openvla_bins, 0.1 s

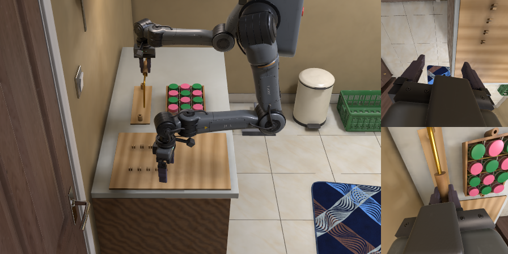R -206 -264 2276, -1 79 62, 100 -1 3, 21. L -87 155 1812, -1 79 62, 21 -60 77, 94. Base. Camera 2253, 1 -79 -62

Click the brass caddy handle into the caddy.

144 127 124 128 128 127 0 128 128 128 128 128 128 255 128 128 128
